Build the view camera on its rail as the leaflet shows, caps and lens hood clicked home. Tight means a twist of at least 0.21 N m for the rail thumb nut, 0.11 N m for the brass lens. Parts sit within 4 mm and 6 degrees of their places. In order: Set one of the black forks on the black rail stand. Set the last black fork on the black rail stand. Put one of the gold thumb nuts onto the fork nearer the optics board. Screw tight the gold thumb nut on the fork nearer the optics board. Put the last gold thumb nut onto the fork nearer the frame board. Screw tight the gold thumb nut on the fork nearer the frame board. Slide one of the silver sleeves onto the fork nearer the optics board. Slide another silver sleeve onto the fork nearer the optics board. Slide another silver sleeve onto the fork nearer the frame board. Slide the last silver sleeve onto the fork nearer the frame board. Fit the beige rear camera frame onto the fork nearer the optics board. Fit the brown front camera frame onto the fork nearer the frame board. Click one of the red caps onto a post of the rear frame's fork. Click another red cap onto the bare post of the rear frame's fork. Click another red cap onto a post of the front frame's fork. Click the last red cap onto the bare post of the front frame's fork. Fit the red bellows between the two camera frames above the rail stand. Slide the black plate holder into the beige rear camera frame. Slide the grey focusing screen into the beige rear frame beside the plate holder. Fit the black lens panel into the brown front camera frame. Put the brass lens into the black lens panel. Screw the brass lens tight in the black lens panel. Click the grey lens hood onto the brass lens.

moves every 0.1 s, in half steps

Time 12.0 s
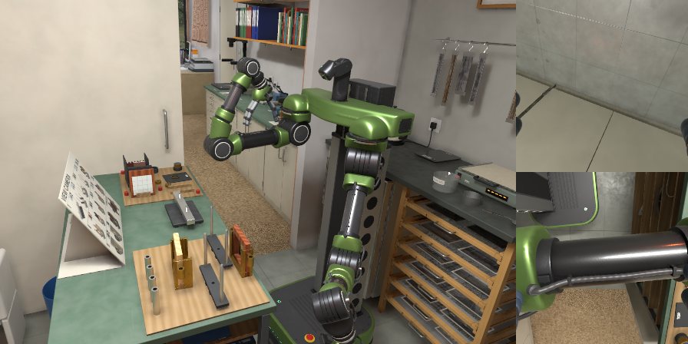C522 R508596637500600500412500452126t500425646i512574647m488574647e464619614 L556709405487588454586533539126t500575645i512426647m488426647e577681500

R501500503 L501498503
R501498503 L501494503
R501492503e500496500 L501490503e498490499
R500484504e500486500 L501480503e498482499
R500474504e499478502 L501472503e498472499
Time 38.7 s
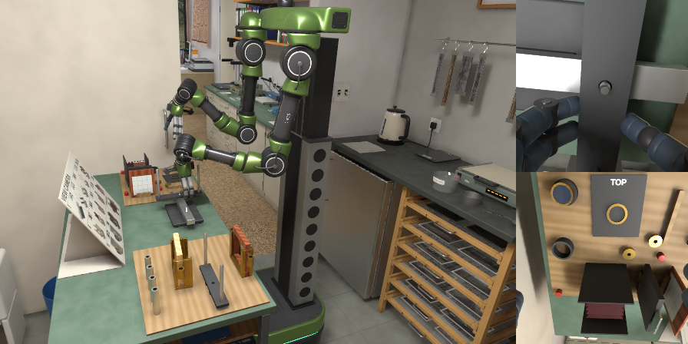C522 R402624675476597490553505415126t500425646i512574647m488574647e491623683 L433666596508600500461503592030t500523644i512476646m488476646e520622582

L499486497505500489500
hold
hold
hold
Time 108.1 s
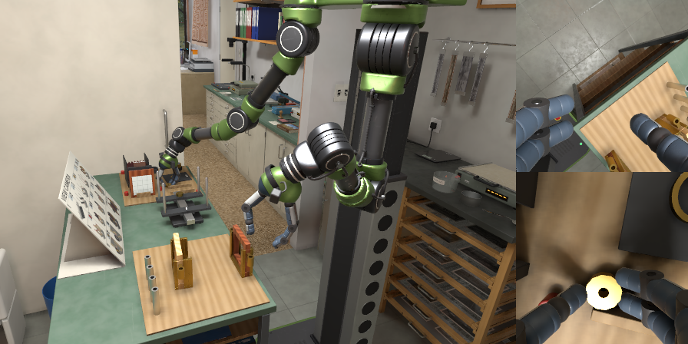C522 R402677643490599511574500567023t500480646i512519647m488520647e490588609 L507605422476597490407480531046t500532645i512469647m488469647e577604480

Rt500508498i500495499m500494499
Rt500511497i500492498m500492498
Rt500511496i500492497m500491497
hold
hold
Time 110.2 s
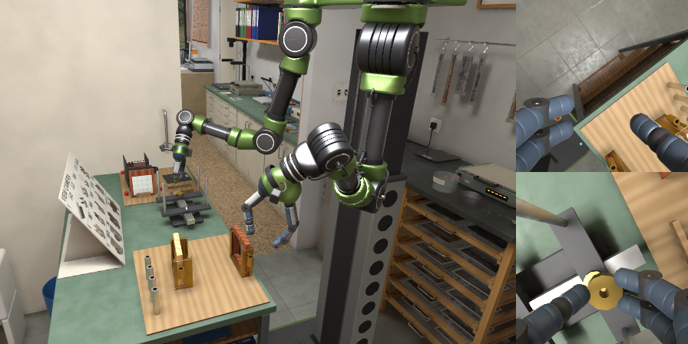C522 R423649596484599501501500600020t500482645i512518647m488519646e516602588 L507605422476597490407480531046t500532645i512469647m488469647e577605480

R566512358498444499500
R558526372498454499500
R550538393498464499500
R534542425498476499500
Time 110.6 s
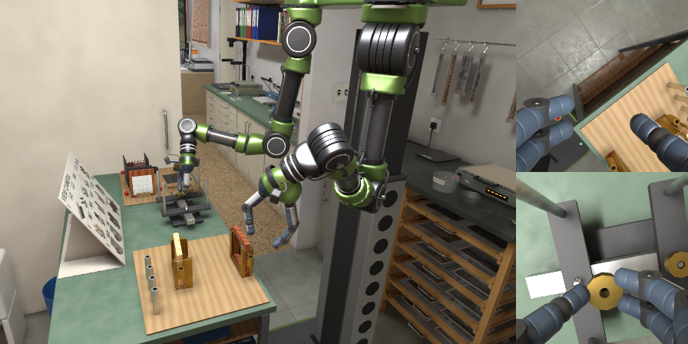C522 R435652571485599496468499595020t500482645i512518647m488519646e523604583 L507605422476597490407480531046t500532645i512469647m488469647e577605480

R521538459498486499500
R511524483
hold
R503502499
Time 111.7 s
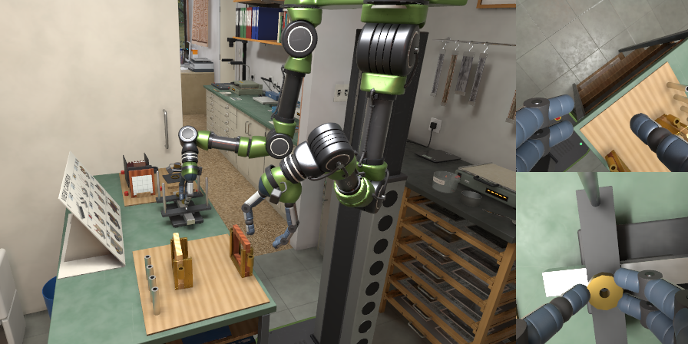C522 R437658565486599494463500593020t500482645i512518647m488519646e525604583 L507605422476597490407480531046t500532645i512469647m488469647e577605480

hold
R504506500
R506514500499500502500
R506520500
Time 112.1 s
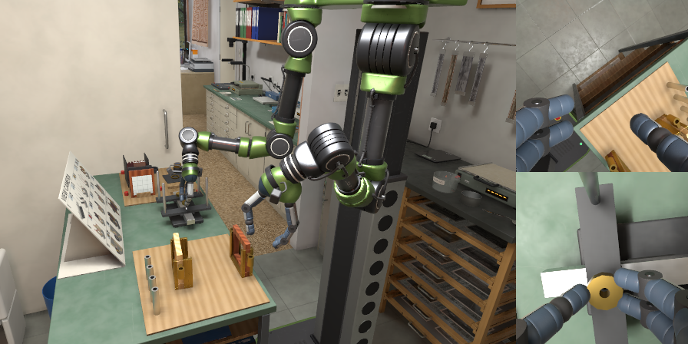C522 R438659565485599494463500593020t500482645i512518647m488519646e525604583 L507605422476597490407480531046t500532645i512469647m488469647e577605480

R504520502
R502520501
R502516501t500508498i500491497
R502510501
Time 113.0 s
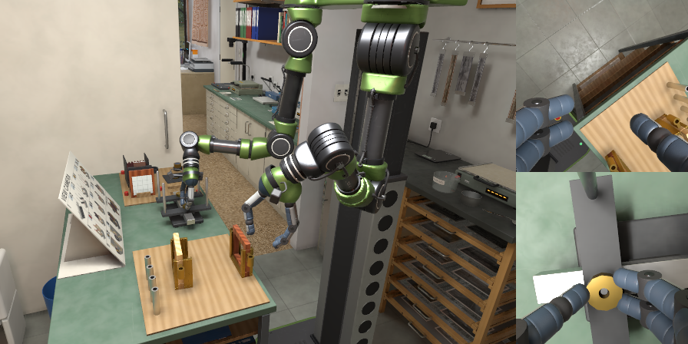C522 R438663565485599494463500593020t500481646i512518646m488519646e526604583 L507605422476597490407480531046t500532645i512469647m488469647e577604480

R501500498500530500500
R501500498499536502500t500512495i500490496
R501500498499538502500
R501500498499538502500
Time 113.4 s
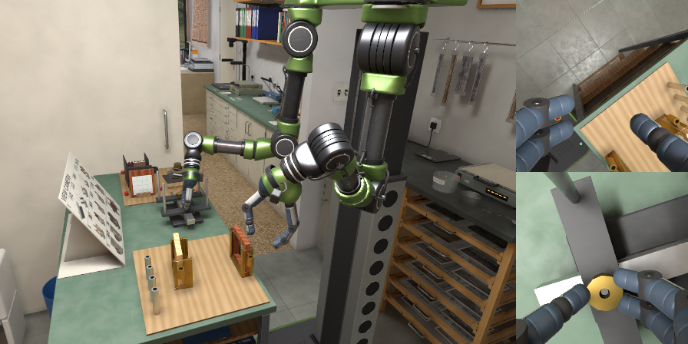C522 R438663565484599497482500598019t500482645i512518646m488519646e530604583 L507605422476597490407480531046t500532645i512469647m488469647e577605480

R500500500500540500500
R500500500500540500500
R500500500500536500500
R501500498499532502500t500509497i500492497m500492497
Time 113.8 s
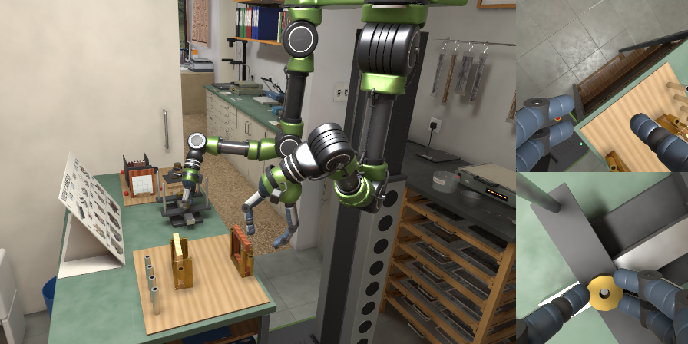C522 R437663565484599501507500600019t500482645i512518646m488519646e533604583 L507605422476597490407480531046t500532645i512469647m488469647e577605480

Rt500503499i500497499m500497499
R502500501499510502500t500499500i500501500m500501500
R502500501t500498500i500502500m500502500
Rt500497500i500503500m500503500
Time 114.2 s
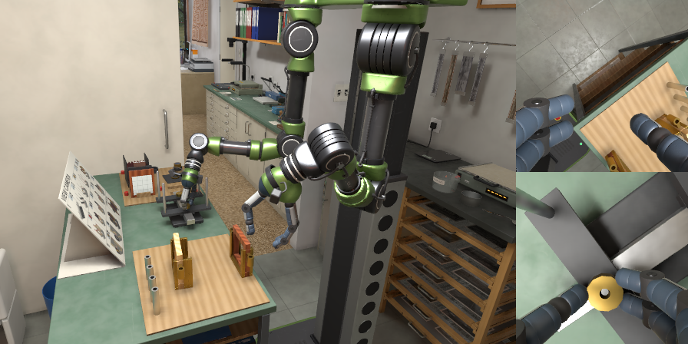C522 R437663565483599502513500599023t500480645i512520646m488521646e535605583 L507605422476597490407480531046t500532645i512469647m488469647e577605480

Rt500496500i500504500m500504500
Rt500494500i500506500m500505500
Ri500504500
Rm500501500
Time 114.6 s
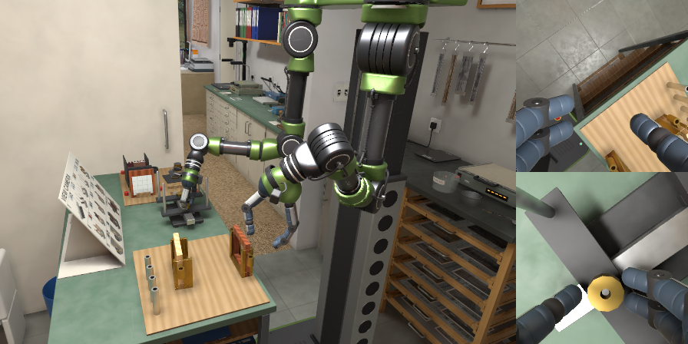C522 R437663565483599502513500599034t500474645i512525646m488526646e535605583 L507605422476597490407480531046t500532645i512469647m488469647e577605480

hold
R502498501501500498500
R501496503499500493500
R499494502499500487500
R498492504499500482500
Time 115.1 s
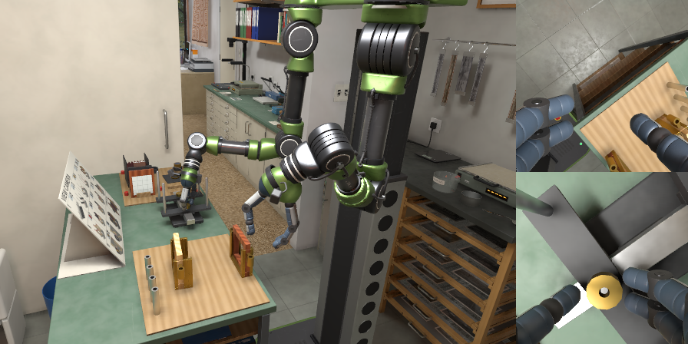C522 R438663565487599502513500599034t500474645i512525646m488525646e534604583 L507605422476597490407480531046t500532645i512469647m488469647e577605480

R496490505497500481500
R489492517497500486500
R476494531
R476498542
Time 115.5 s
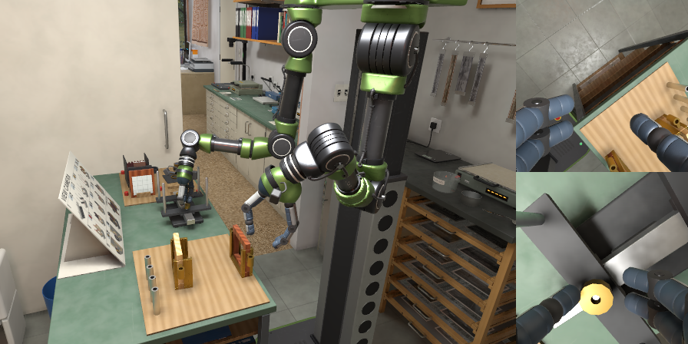C522 R435661568496600500513500599035t500473645i512525646m488525646e527604583 L507605422476597490407480531046t500532645i512469647m488469647e577605480

R482498544
R499500545
R513500542t500501500
R530500534t500502500
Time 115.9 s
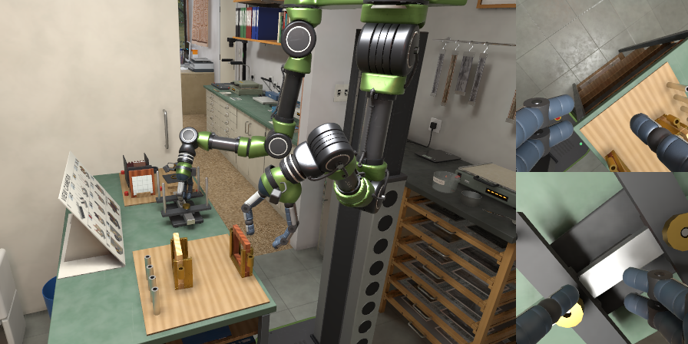C522 R434661576495600500513501599036t500472645i512525646m488525646e525604584 L507605422476597490407480531046t500532645i512469647m488469647e577604480

R540502523
R548502504
R548502489t500500501
R537500474
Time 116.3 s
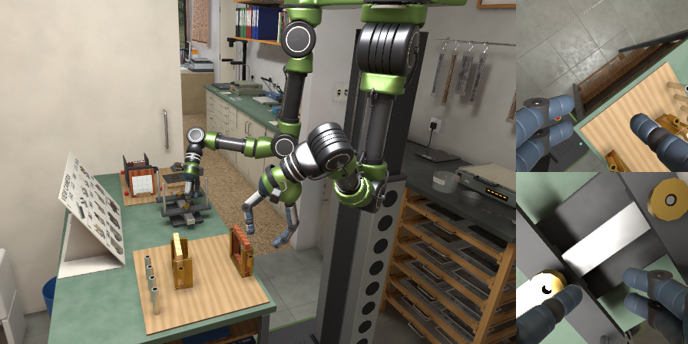C522 R441661577496600500513500599032t500476645i512525646m488525646e531604583 L507605422476597490407480531046t500532645i512469647m488469647e577605480

R524500462
R506500457t500497501
R491502458t500494501
R473500465t500492501
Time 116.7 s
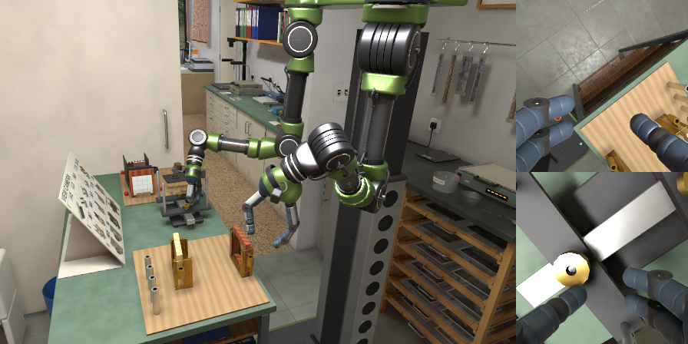C522 R443661570496600501513500599029t500479645i512525646m488525646e533604583 L507605422476597490407480531046t500532645i512469647m488469647e577604480

R462500476t500491501
R467500486t500492501
R480502496t500495501
Rt500497501
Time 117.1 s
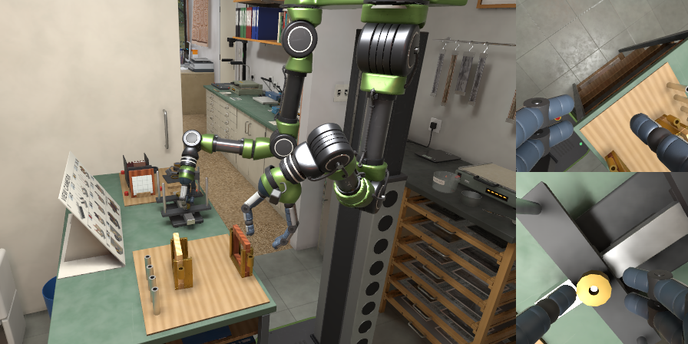C522 R437662567496600501513500599038t500470646i512525646m488525646e529604583 L506605422476597490407480531046t500532645i512469647m488469647e577605480

Rt500502500
Rt500504499
hold
hold
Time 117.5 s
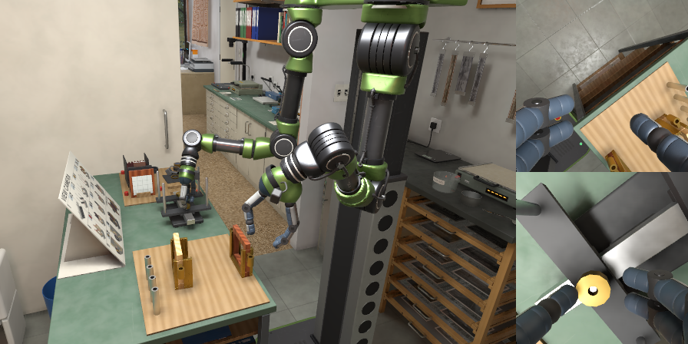C522 R438662568496600500513500599036t500472646i512525646m488525646e529604583 L507605422476597490407480531046t500532645i512469647m488469647e577605480

R487500506t500502500
R474500515t500502500
R474500528t500502500
R480500539t500503500
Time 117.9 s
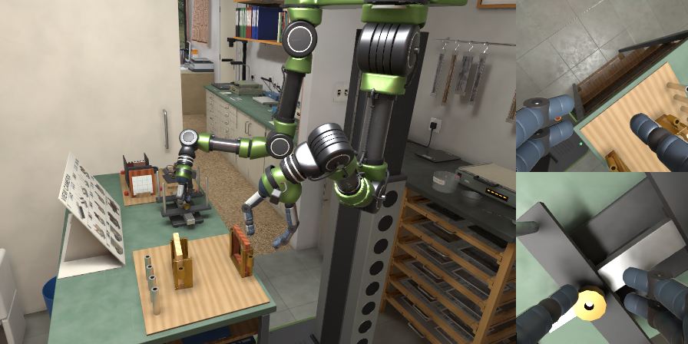C522 R434662569496600500513500599036t500472646i512525646m488525646e526604583 L507605422476597490407480531046t500532645i512469647m488469647e577604480

R497500544
R513498542
R529500535t500504499
R540500523
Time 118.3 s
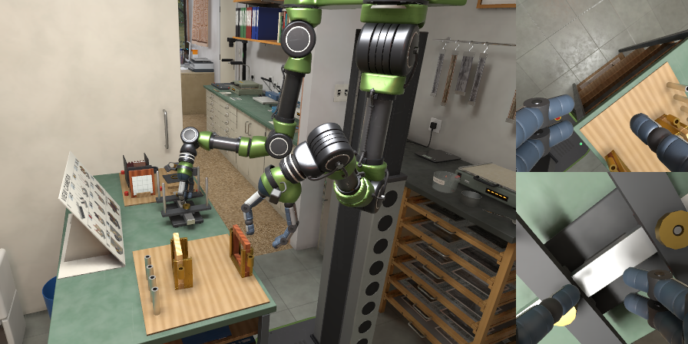C522 R435661577495600500514501599034t500474645i512525646m488525646e526604584 L507605422476597490407480531046t500532645i512469647m488469647e577605480

R549502507
R548500489
R536500476t500499500
R523500464t500498500
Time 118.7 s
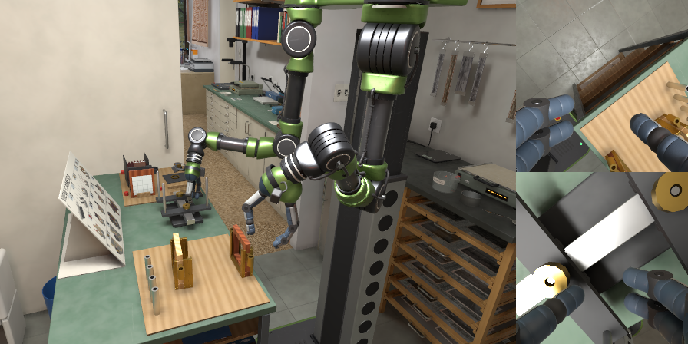C522 R442662575495600501513500599030t500478644i512525646m488525646e532604583 L507605422476597490407480531046t500532645i512469647m488469647e577605480

R506502457t500496501
R491500458t500493502
R473500465t500491502
R460500477t500491502
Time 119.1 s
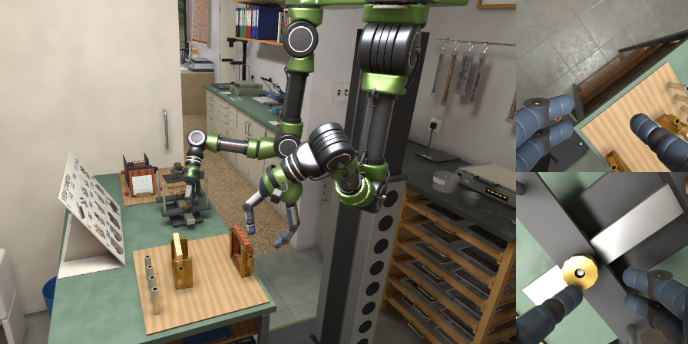C522 R441661569496600501513500599034t500474645i512525646m488525646e532604583 L507605422476597490407480531046t500532645i512469647m488469647e577604480

R453500494t500493502
R457502511
R467502528
R481498537t500503499
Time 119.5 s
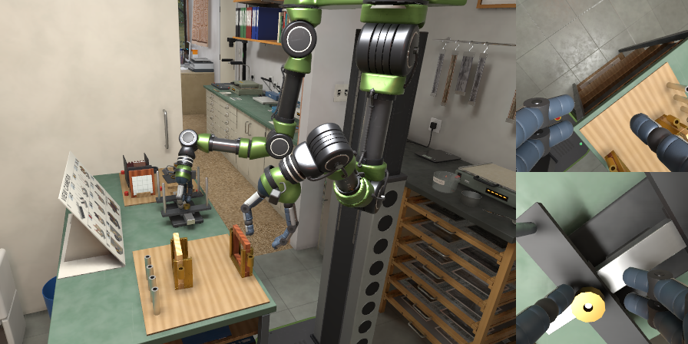C522 R434662570496600501513500599040t500468647i512525646m488525646e525604583 L506605422476597490407480531046t500532645i512469647m488469647e577605480

R498498542t500504499
R514496540t500505499
R530498534t500506499
R540500523t500506499
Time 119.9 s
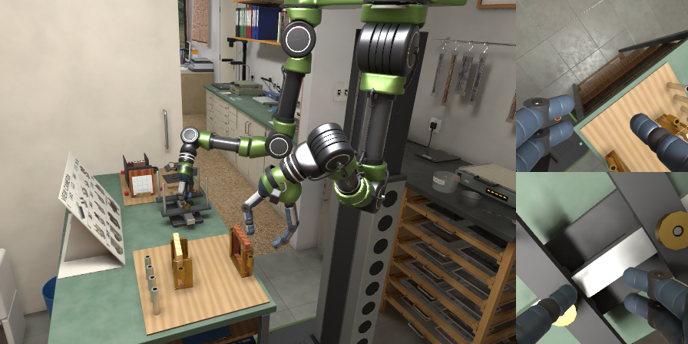C522 R435661577495600500514500599036t500472646i512525646m488525646e526604584 L507605422476597490407480531046t500532645i512469647m488469647e577605480

R550504505t500505499
R549502490
R537500474
R524498462t500498500
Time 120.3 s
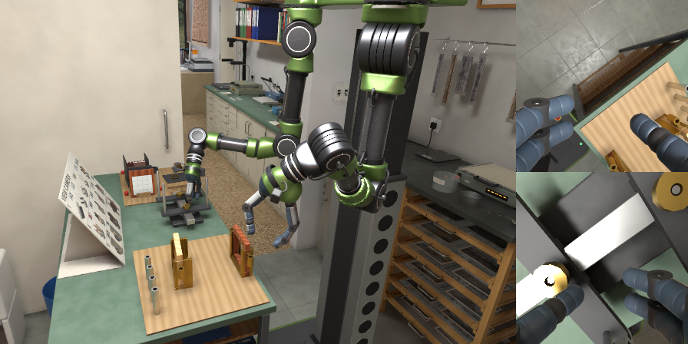C522 R442662575495600501513500599030t500478644i512525646m488525646e532604583 L507605422476597490407480531046t500532645i512469647m488469647e577605480

R511500451
R496500447t500495501
R475500455t500494501
R462500467t500494502
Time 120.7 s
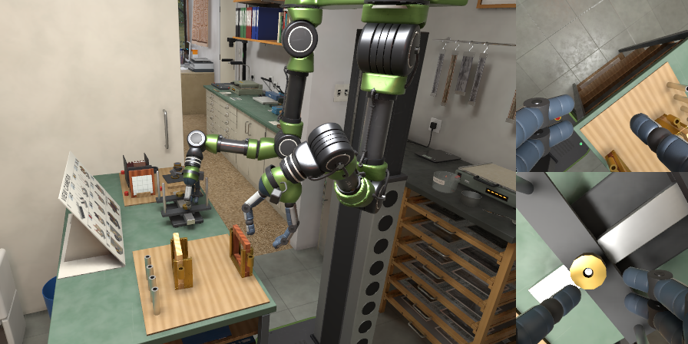C522 R441662567496600501513500599035t500473645i512525646m488525646e533604583 L507605422476597490407480531046t500532645i512469647m488469647e577605480

R466498484t500498500
Rt500501500
hold
hold
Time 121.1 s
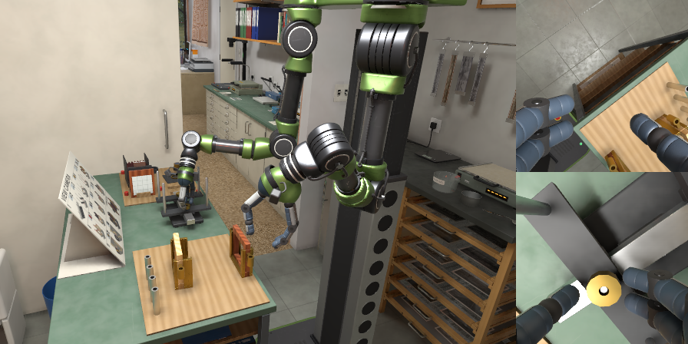C522 R437662565496600501513500599035t500473645i512525646m488525646e529604583 L506605422476597490407480531046t500532645i512469647m488469647e577605480

hold
hold
R491500516500502500500
R480500533
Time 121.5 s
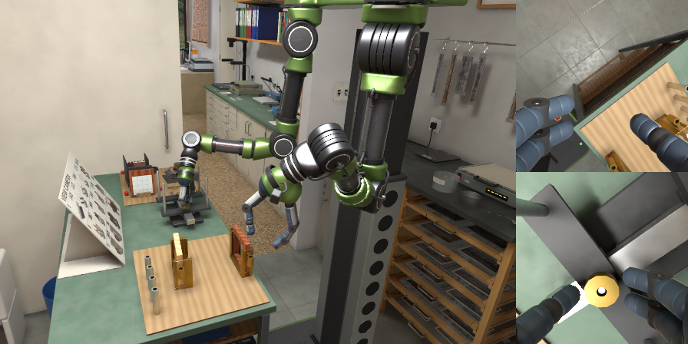C522 R437662567496600501514500599035t500473645i512525646m488525646e528604583 L507605422476597490407480531046t500532645i512469647m488469647e577605480

R478500545
R484498545
R499500545
R513500542
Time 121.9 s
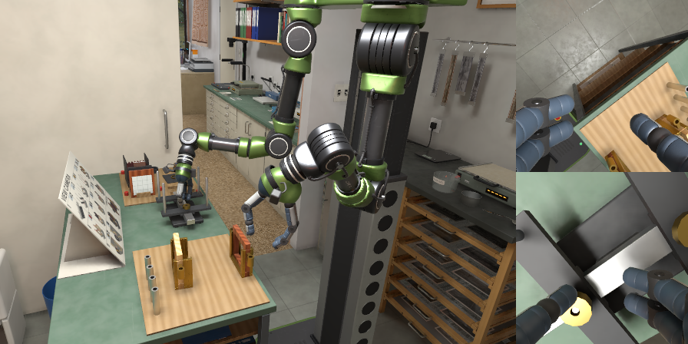C522 R434662574496600500514501599037t500471646i512525646m488525646e525604583 L507605422476597490407480531046t500532645i512469647m488469647e577604480

R527502535t500504499
R540502523
R550502505
R548500489
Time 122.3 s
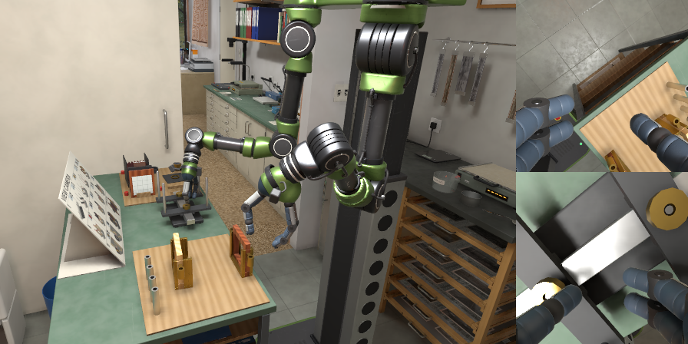C522 R439662577496600500514500599033t500475645i512525646m488525646e529604583 L507605422476597490407480532046t500532645i512469647m488469647e577605480

R537500474t500500501
R521500465t500499501
R506502459t500497501
R491502459t500494501
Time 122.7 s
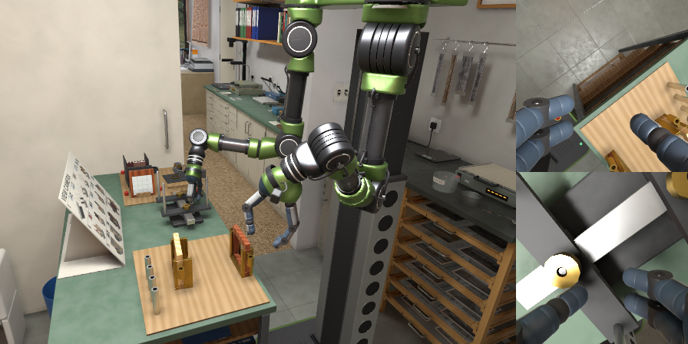C522 R443662573496600501514500599028t500480644i512525646m488525646e534604583 L507605422476597490407480532046t500532645i512469647m488469647e577604480

R475500466t500491502
R460500477t500490502
R455500495
R457502511t500495501
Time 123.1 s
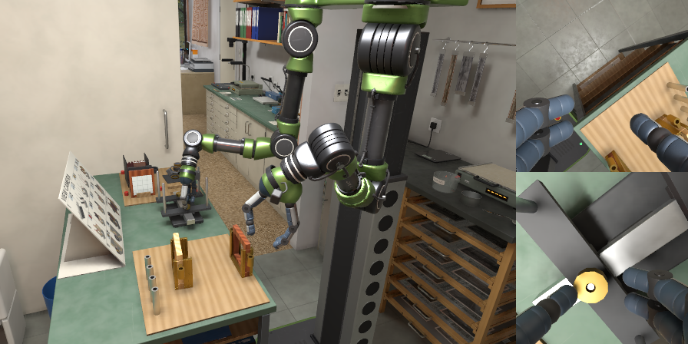C522 R438662568496600501514500599037t500471645i512525646m488525646e529604583 L507605422476597490407480531046t500532645i512469647m488469647e577604480

R467502528
R481498537t500500501
R499498540t500502500
R514498540t500504500
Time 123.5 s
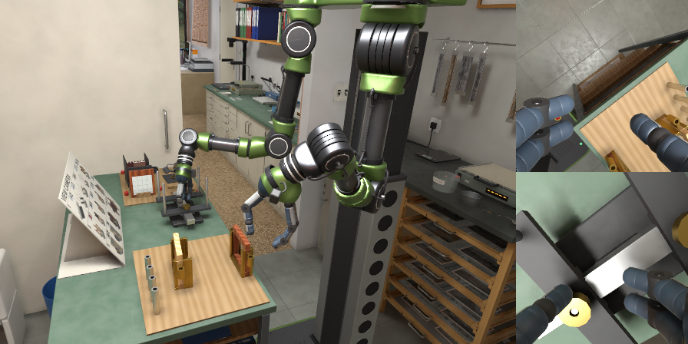C522 R434662574496600500514500599042t500466647i512525646m488525646e525604583 L507605422476597490407480531046t500532645i512469647m488469647e577605480

R528500533t500506499
R540502523t500507499
R552504506t500508498
R554502489t500505499
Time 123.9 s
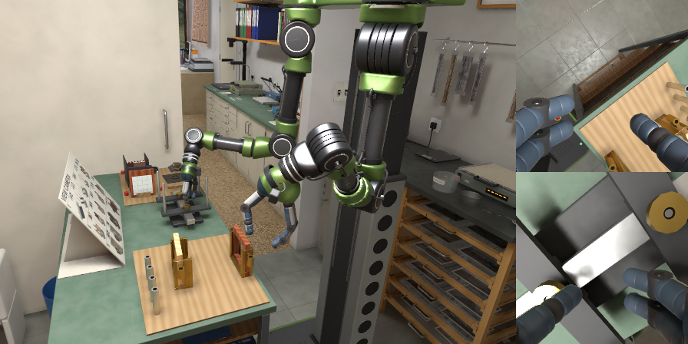C522 R438662578495600500515500599033t500475645i512525646m488525646e529604583 L506605422476597490407480532046t500532645i512469647m488469647e577604480

R541500473
R523498464t500500501
R506500459t500498500
R488502461
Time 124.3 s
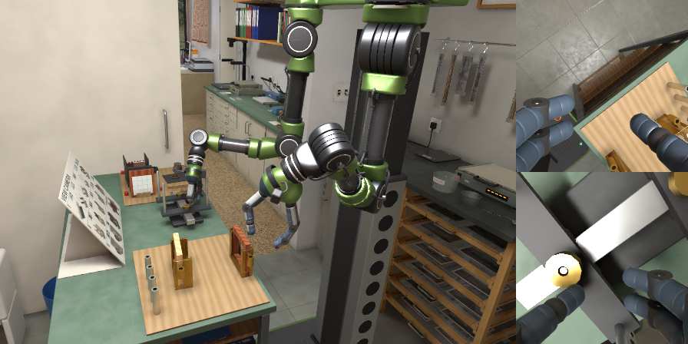C522 R443662572496600501514500599030t500478645i512525646m488525646e534604583 L507605422476597490407480531046t500532645i512469647m488469647e577605480

R473500470t500495500
R463500481t500493501
R454500496t500494502
R457502511t500496501
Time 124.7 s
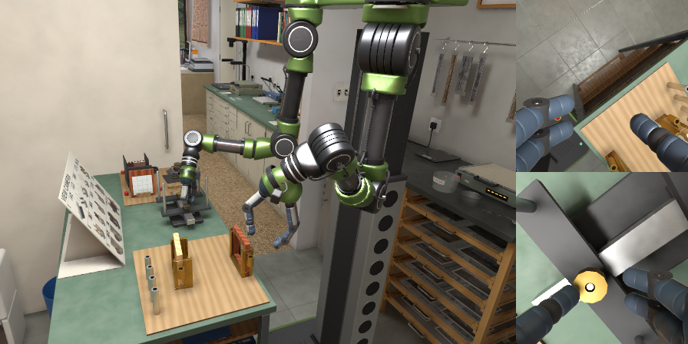C522 R437662568496600501514500599036t500472645i512525646m488525646e529604583 L507605422476597490407480531046t500532645i512469647m488469647e577604480

R466502525t500497501
R479502537t500499501
R498500542
R513498542t500503500
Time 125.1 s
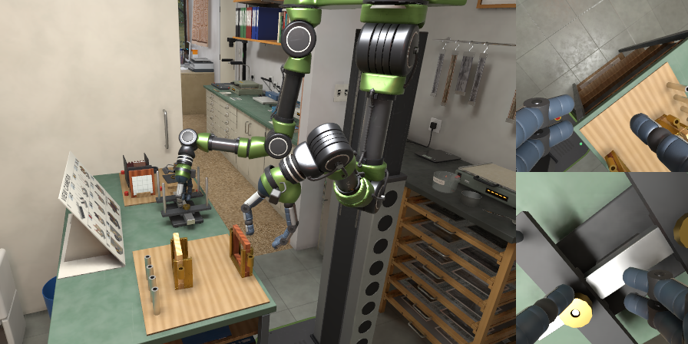C522 R434662574496600500514500599040t500468646i512525646m488525646e525604583 L506605422476597490407480531046t500532645i512469647m488469647e577605480

R530498534t500505500
R540500523t500506499
R552504506t500507499
R552502489
